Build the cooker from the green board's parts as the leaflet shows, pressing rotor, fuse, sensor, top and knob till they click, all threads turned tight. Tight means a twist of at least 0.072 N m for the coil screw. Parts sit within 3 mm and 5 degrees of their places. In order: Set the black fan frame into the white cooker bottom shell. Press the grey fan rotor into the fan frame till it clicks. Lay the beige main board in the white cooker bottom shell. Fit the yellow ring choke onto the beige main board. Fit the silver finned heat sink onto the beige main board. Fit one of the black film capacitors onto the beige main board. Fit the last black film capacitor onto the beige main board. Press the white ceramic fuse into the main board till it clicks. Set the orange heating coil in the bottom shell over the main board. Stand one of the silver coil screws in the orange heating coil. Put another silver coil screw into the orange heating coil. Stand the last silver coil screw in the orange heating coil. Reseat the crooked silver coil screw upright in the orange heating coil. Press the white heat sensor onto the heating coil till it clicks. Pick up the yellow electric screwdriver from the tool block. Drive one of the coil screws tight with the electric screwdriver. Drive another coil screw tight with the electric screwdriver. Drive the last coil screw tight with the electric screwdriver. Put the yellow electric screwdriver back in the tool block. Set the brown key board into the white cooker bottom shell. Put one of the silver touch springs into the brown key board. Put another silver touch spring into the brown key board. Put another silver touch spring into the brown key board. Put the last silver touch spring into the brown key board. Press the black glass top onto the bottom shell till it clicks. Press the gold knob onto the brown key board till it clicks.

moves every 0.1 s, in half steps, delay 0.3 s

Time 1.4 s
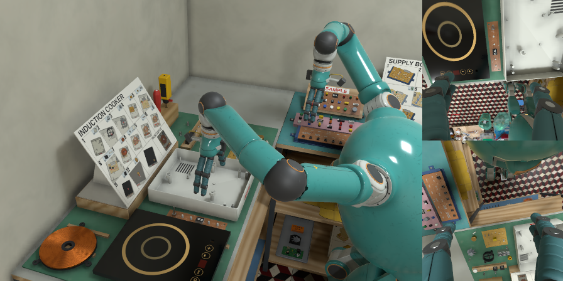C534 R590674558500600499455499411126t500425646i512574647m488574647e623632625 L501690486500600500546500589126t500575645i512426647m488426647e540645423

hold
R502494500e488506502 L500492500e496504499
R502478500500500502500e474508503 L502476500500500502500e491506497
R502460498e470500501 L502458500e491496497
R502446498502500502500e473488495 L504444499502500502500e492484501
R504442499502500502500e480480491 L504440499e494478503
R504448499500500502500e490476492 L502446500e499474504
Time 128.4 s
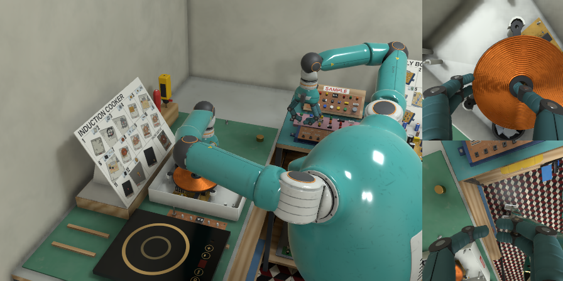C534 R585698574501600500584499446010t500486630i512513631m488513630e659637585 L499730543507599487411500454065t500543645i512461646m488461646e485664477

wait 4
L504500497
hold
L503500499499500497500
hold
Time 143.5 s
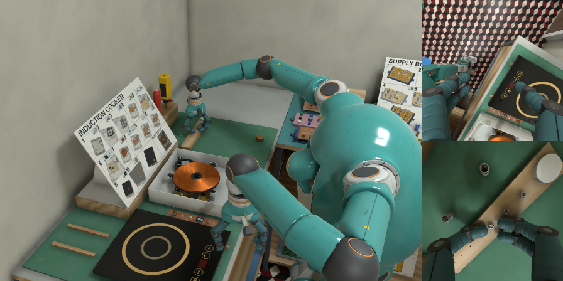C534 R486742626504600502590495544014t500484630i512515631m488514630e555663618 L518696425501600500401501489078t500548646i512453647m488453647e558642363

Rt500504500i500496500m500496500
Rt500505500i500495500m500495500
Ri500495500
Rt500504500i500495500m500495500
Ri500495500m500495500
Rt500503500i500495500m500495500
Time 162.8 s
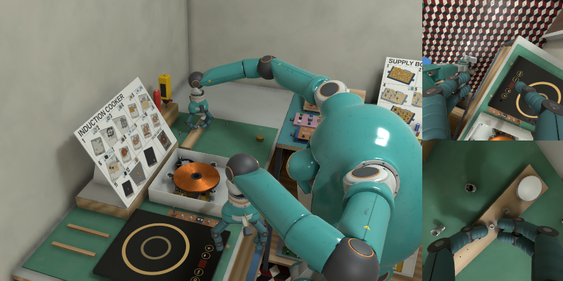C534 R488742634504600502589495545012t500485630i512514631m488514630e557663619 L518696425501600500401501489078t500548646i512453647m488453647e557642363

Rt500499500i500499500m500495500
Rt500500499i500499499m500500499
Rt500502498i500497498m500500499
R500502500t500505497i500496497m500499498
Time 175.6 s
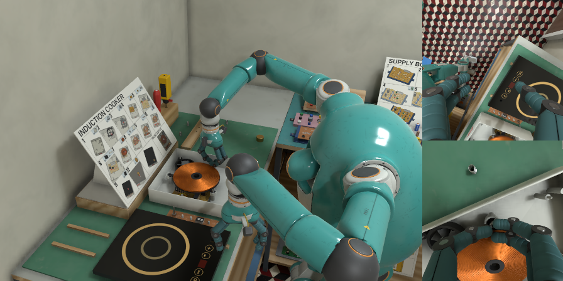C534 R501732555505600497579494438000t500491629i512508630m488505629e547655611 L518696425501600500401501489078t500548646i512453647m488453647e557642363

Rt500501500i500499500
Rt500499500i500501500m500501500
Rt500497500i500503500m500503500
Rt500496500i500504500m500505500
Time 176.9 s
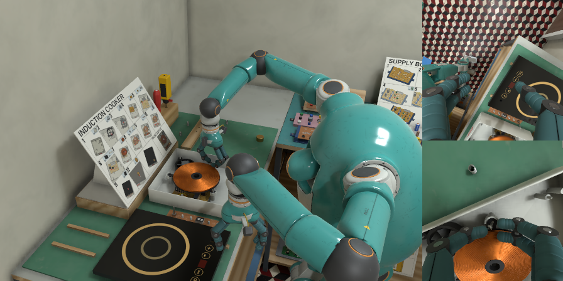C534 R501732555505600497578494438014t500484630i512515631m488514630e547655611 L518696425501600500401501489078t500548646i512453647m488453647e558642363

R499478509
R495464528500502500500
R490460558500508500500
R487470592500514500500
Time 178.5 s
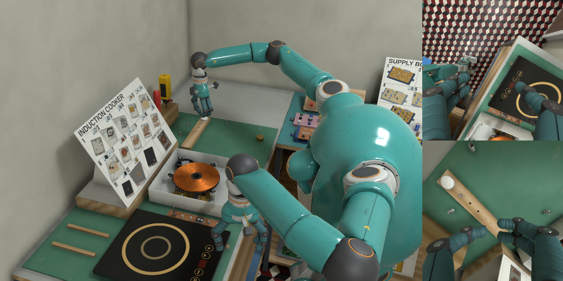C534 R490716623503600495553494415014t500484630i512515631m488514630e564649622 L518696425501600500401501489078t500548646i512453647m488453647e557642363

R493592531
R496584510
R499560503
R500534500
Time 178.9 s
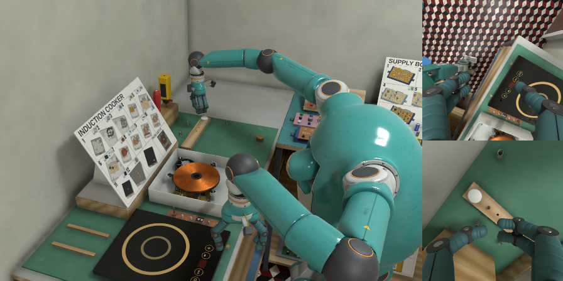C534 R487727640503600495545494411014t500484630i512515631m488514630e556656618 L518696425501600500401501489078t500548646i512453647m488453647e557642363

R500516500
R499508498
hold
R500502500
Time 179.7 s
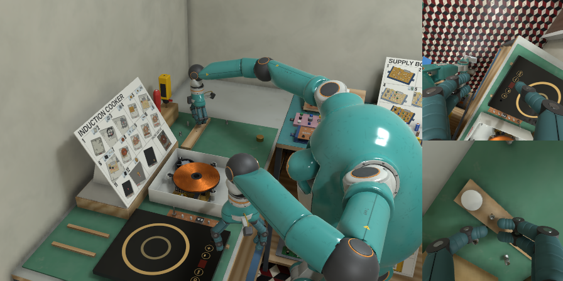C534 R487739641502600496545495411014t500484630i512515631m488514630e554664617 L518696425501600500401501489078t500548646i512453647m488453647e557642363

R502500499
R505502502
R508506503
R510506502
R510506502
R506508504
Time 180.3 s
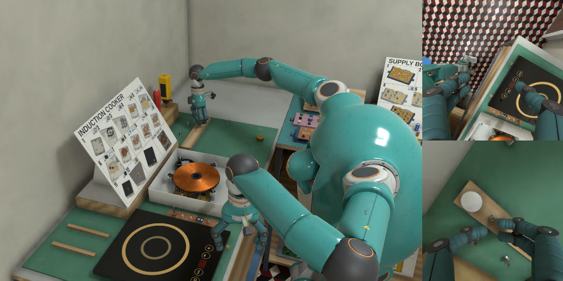C534 R487739641502600496545495411014t500484630i512515631m488514630e554664617 L518696425501600500401501489078t500548646i512453647m488453647e557642363

R501510502
R500508500
R500506500
R500504500
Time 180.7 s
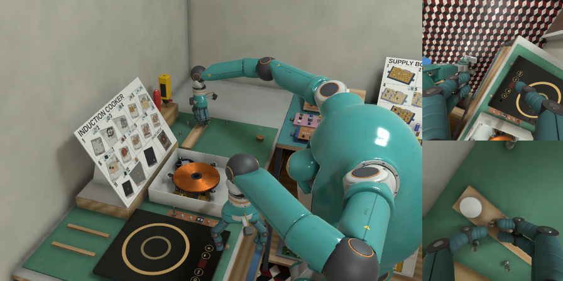C534 R489741642502600496545495411014t500484630i512515631m488514630e556664618 L518696425501600500401501489078t500548646i512453647m488453647e557642363

R500504500
hold
R500504500
hold
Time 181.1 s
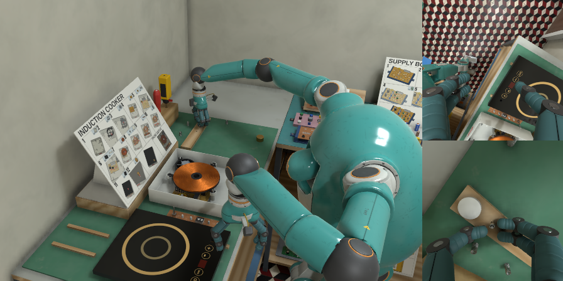C534 R489742642502600496545495411014t500484630i512515631m488514630e556665618 L518696425501600500401501489078t500548646i512453647m488453647e557642363

R500500500
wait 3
Rt500500501
hold
hold
R500500500
hold
hold
R502500499
hold
R500502500
hold
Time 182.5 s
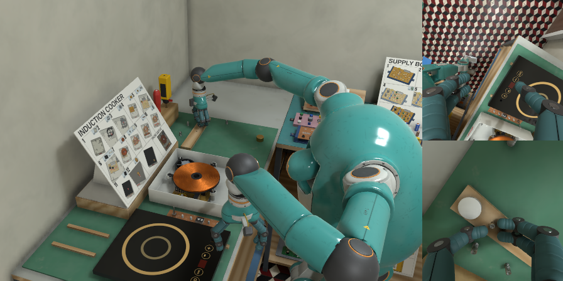C534 R489742642502600496545495411013t500484630i512515631m488514630e555665618 L518696425501600500401501489078t500548646i512453647m488453647e557642363

R500502500
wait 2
Rt500505500i500495500m500495500
hold
Ri500495500m500495500
Rt500504500i500495500m500495500
Ri500495500m500495500
Rt500498500i500500499m500495500
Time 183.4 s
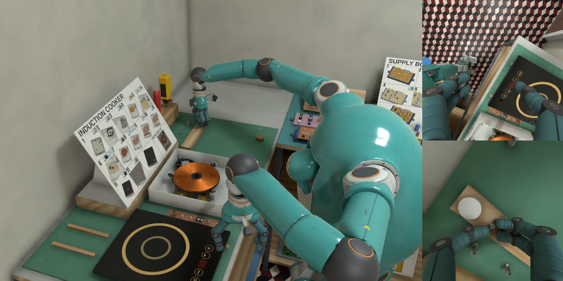C534 R489742642502600496545495411007t500487629i512512631m488511631e556665618 L518696425501600500401501489078t500548646i512453647m488453647e557642363

Rt500500499i500499499m500500499
Rt500502498i500498498m500500499
Rt500504497i500496498m500499498
hold
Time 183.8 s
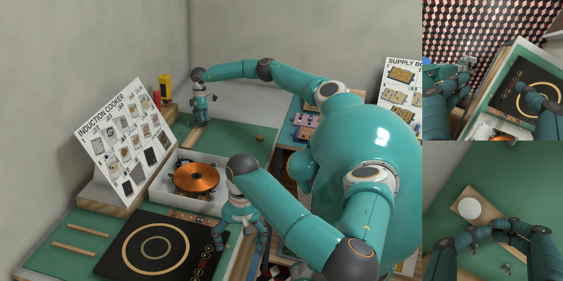C534 R489742642502600496545495411001t500489629i512509631m488505631e556665618 L518696425501600500401501489078t500548646i512453647m488453647e557642363

Rt500504498i500495498m500498499
Rt500503499
Rt500503500
R500498500m500499500
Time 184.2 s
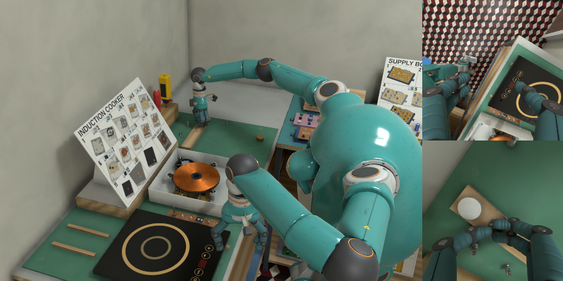C534 R489742642502600496545495411000t500491628i512509630m488505629e556665618 L518696425501600500401501489078t500548646i512453647m488453647e557642363

R500496500i500495498
R500496500t500502500i500496499m500500501
R500496500
hold
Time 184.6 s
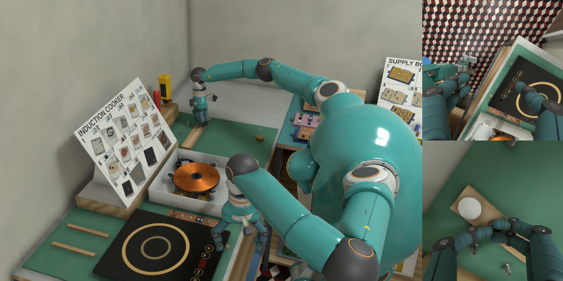C534 R489742642502600496545495411000t500491628i512508630m488504629e556665618 L518696425501600500401501489078t500548646i512453647m488453647e557642363

R500498500
hold
hold
R500496500
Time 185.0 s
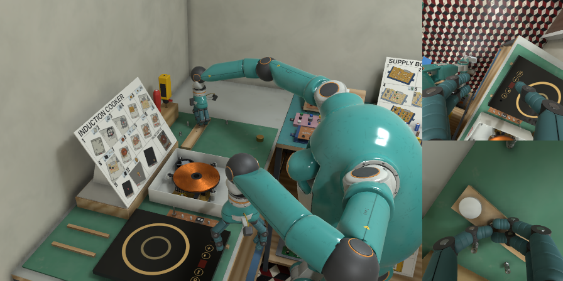C534 R489741642502600496545495411000t500491629i512508631m488504629e556664618 L518696425501600500401501489078t500548646i512453647m488453647e557642363

R500490500
R500482500
R499474498
R501454493t500502498
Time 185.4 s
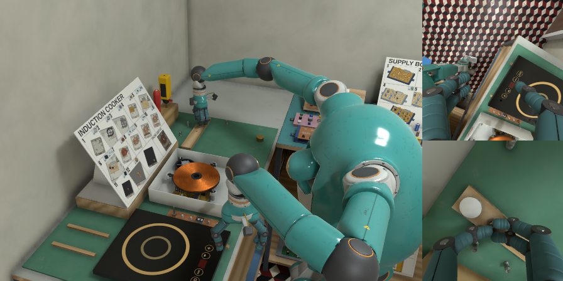C534 R489740642502600496545495411000t500491630i512508631m488504629e556664619 L518696425501600500401501489078t500548646i512453647m488453647e557642363

R504436483500496500500
R508448451500470500500
R510472416499442498500
R514488394499430498500t500502499
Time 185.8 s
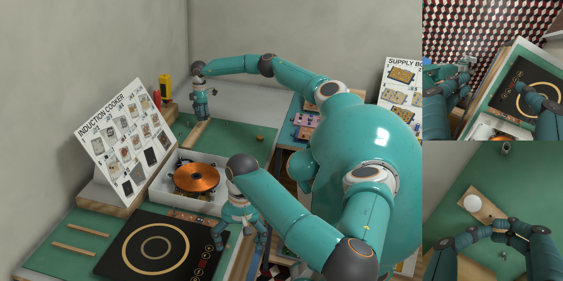C534 R489733641502600496545495411000t500491629i512508631m488504629e557661619 L518696425501600500401501489078t500548646i512453647m488453647e557642363

R514494390500428500500
R513498386500426500500
R510498385500426500500
R500498385500424500500
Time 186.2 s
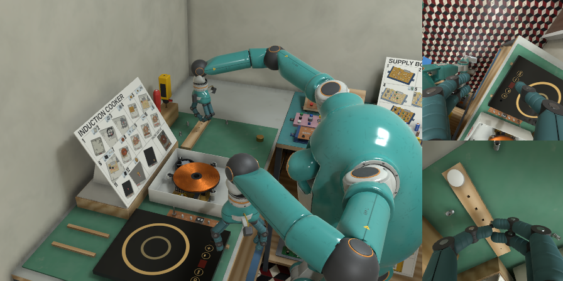C534 R492727623504600497577495436000t500491629i512508631m488504629e563654622 L518696425501600500401501489078t500548646i512453647m488453647e557642363

R490498387499422498500e462496477
R481498389499422498500e450502469
R477498388499422498500e446508464
R475500389498422501500e441512458
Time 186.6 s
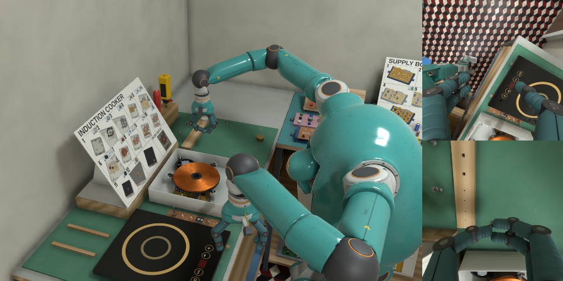C534 R492726595505600500600495495000t500491629i512508631m488504629e559653620 L518696425501600500401501489078t500548646i512453647m488453647e557642363

R470498391498420501500
R459496398500420500500
R449500400500422500500
R442498403501422502500
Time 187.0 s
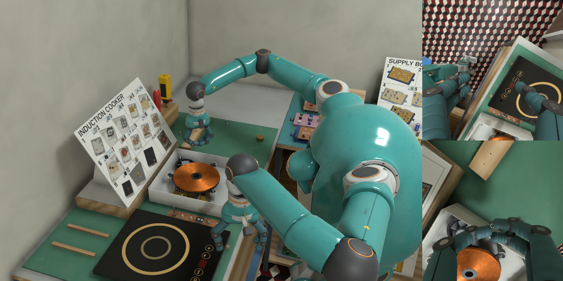C534 R488726574505600502589495545000t500491629i512508631m488504629e550654614 L518696425501600500401501489078t500548646i512453647m488453647e557642363

R441498406501422502500
R447500416500428500500
R458504431498438501500
R473512457501462502500
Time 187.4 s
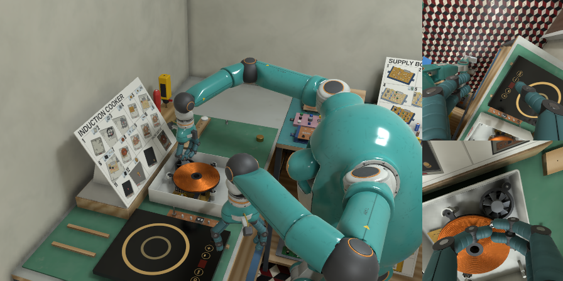C534 R477725553503600505549494587000t500491629i512508631m488504629e536657599 L518696425501600500401501489078t500548646i512453647m488453647e557642363

R487518479501486502500
R496516495
R498510501
hold
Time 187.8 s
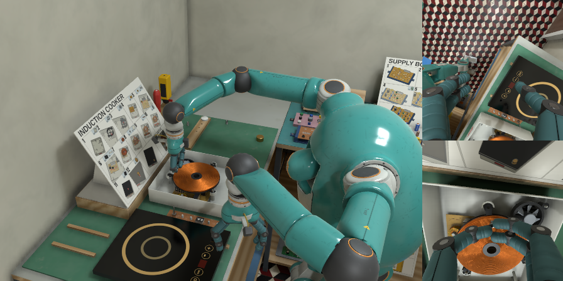C534 R469727540501600506514494599000t500491629i512508631m488504629e528660585 L518696425501600500401501489078t500548646i512453647m488453647e557642363

R500502500
hold
R500500500
hold
hold
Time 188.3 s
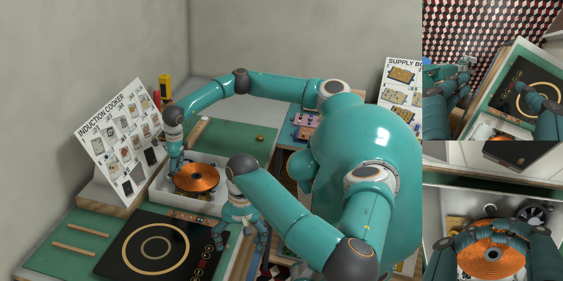C534 R469729540501600506514494599000t500491629i512508631m488504629e527661584 L518696425501600500401501489078t500548646i512453647m488453647e558642363

R497500499
R494500500
R492502501
R489502500
R489504500
R489502500
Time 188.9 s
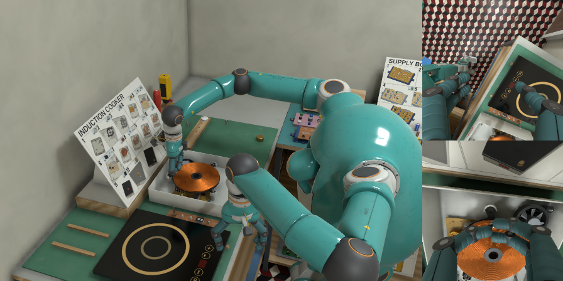C534 R468729540501600506514494599000t500491629i512508631m488504629e527661583 L518696425501600500401501489078t500548646i512453647m488453647e558642363

R492504501
R492504501
R494506500
R496506500
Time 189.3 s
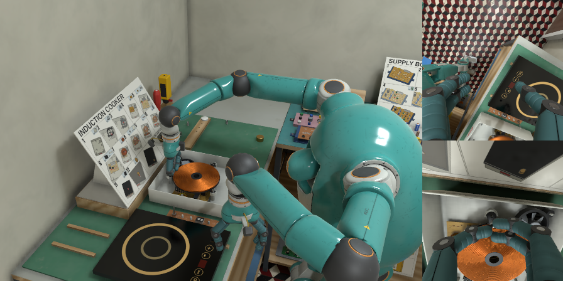C534 R466729540501600506514494599000t500491629i512508631m488504629e526662581 L518696425501600500401501489078t500548646i512453647m488453647e558642363

hold
R498504501
hold
R500504500
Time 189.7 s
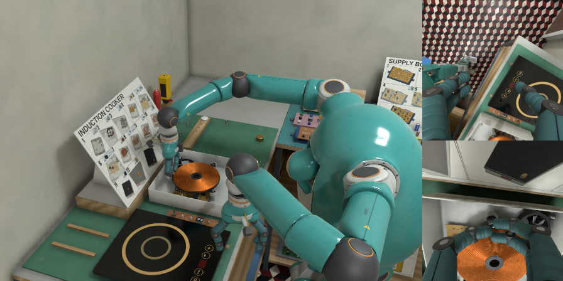C534 R465731540501600506514494599000t500491629i512508631m488504629e526662580 L518696425501600500401501489078t500548646i512453647m488453647e558642363

hold
R500504500
R500504500
hold
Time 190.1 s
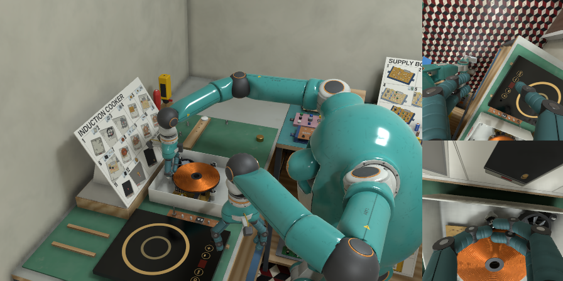C534 R465731540501600506514494599000t500491629i512508631m488504629e526663580 L518696425501600500401501489078t500548646i512453647m488453647e558642363

R500502500
R500502500
R500504500
hold
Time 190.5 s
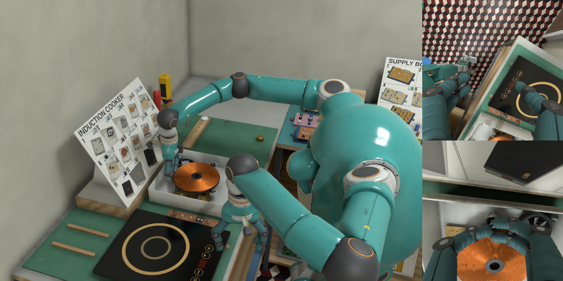C534 R465732540501600506514494599000t500491629i512508631m488504629e526663580 L518696425501600500401501489078t500548646i512453647m488453647e558642363

R500502500
R500502500
hold
hold
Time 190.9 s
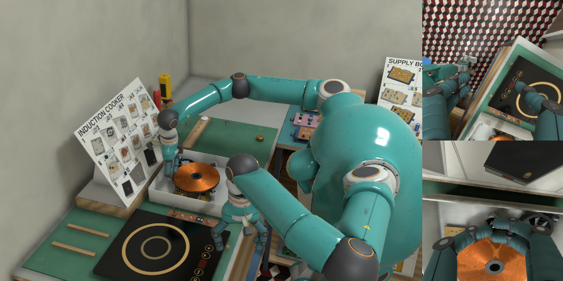C534 R465732540501600506514494599000t500491629i512508631m488504629e526663580 L518696425501600500401501489078t500548646i512453647m488453647e558642363

hold
Rt500501500i500498499
Rt500500499i500499500
Rt500498500i500502500m500502500
Rt500497500i500503500m500503500
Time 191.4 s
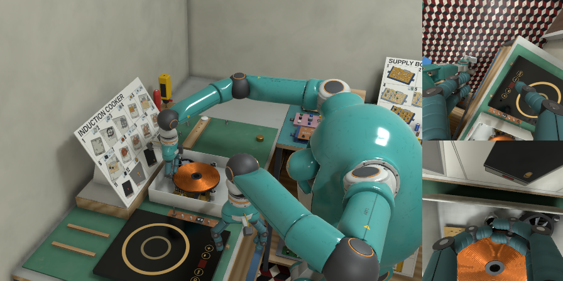C534 R465733540501600506514494599000t500491629i512508631m488504629e526664580 L518696425501600500401501489078t500548646i512453647m488453647e558642363

Rt500496500i500504500m500505500
Rt500494500i500506500m500509501
Rm500508501
Rt500497500m500506501
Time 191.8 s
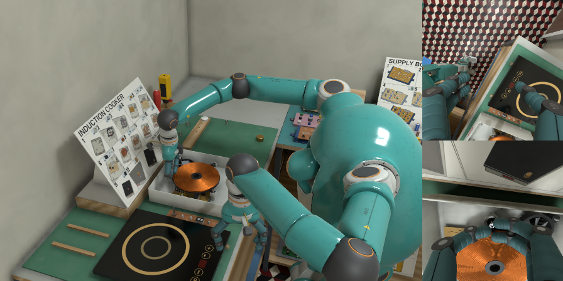C534 R465733540501600506514494599001t500489630i512510631m488505629e526664580 L518696425501600500401501489078t500548646i512453647m488453647e558642363

hold
Rm500502501
Ri500500499m500502500
R500496500
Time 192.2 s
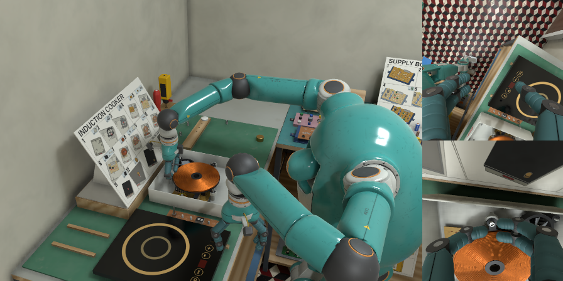C534 R465733540501600506514494599014t500483630i512515631m488513630e526664580 L518696425501600500401501489078t500548646i512453647m488453647e558642363

R500490500m500502501
R500484500m500501500
R498478505498508501500
R494468516498522501500
R489470526494546502500
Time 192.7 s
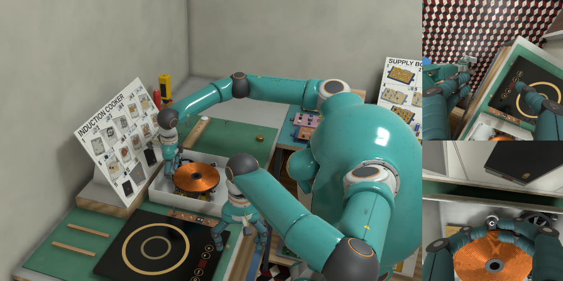C534 R465731540501600506514494599015t500483630i512515630m488516631e526663580 L518696425501600500401501489078t500548646i512453647m488453647e558642363

R484486535492572506500
R491502541490590506500m500499500
R504506540489596505500
R523506534488596503500e527494554
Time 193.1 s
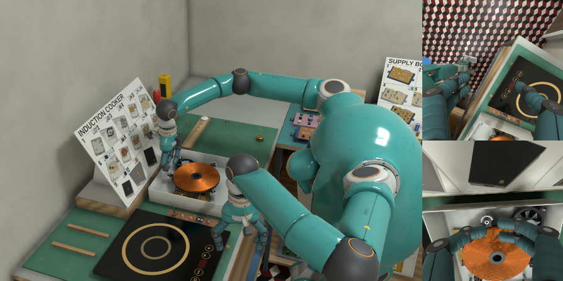C534 R462726545499600502546499589015t500483630i512515630m488516630e527660583 L518696425501600500401501489078t500548646i512453647m488453647e558642363

R541506526487596501500
R562506519487596499500
R583506513484596498500
R601506508483592496500
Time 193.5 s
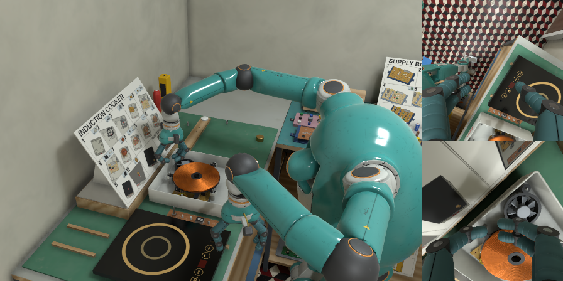C534 R466727552495600495592506538015t500483630i512515630m488515630e533660595 L518696425501600500401501489078t500548646i512453647m488453647e557642363

R611506501484588494500
R602504496487576495500
R583504496490560496500
R557504496491540495500
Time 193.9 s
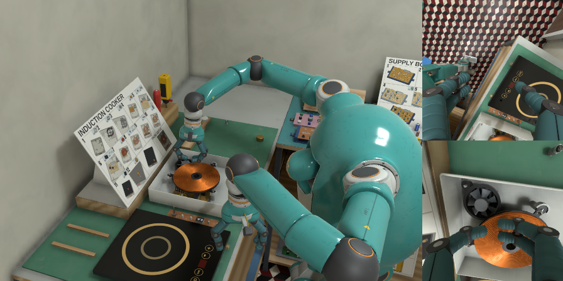C534 R483728554492599490597506478015t500483630i512515630m488515630e543658607 L518696425501600500401501489078t500548646i512453647m488453647e558642363

R532502498494524496500
R513500499
R504500500499504498500
hold
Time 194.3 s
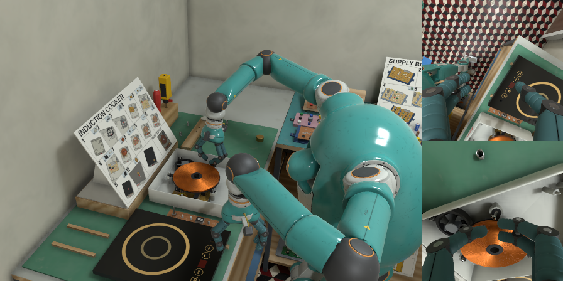C534 R499729554489599487582501442015t500483630i512515630m488515630e554657617 L518696425501600500401501489078t500548646i512453647m488453647e558642363

R503500501500500500500
hold
hold
hold
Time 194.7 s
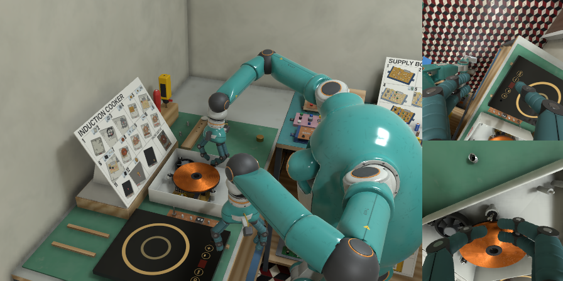C534 R500729554490599486580500439015t500483630i512515630m488515630e555656618 L518696425501600500401501489078t500548646i512453647m488453647e557642363

hold
R496502502503520497500e491494493
R494504502505540491500
R494502502507546491500
R494502502508542492500
R495502504505526496500
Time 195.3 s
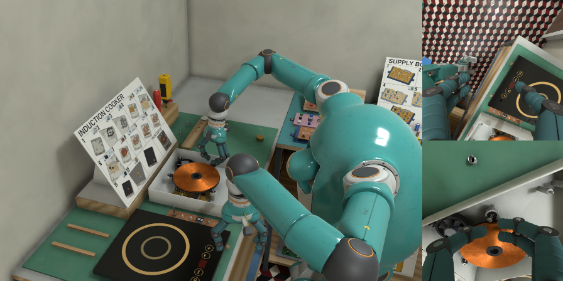C534 R500729554490599488576500435015t500483630i512515630m488515630e555656617 L518696425501600500401501489078t500548646i512453647m488453647e557642363

hold
hold
R500500500500500500500
hold
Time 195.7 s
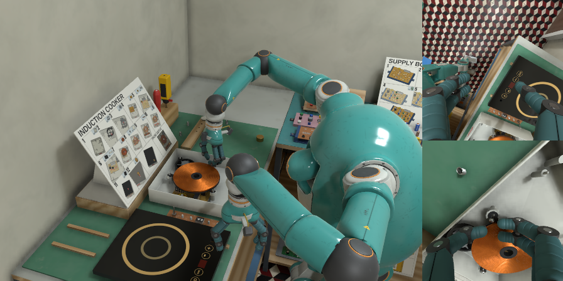C534 R499730555492600495555500416015t500483630i512515630m488515630e551656615 L518696425501600500401501489078t500548646i512453647m488453647e557642363

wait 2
R498502501
R497506499
R499510498
R500510500
R500510500
R500508500
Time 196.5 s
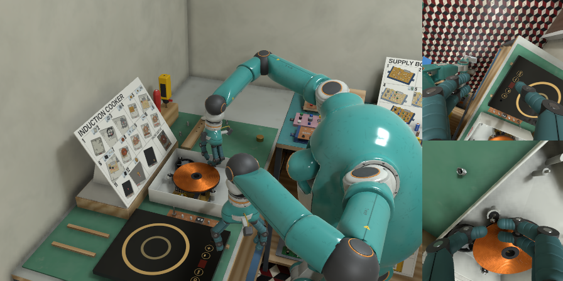C534 R499730555493600495554500416015t500483630i512515630m488515630e551656614 L518696425501600500401501489078t500548646i512453647m488453647e557642363

R500506500
R498504501
R498504501
hold
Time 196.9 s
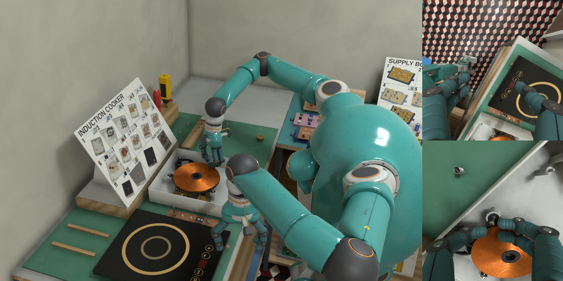C534 R499732555493600495554500416015t500483630i512515630m488515630e551657614 L518696425501600500401501489078t500548646i512453647m488453647e557642363

hold
R500500500m500501501
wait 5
R500500500
R500498500
hold
hold
hold
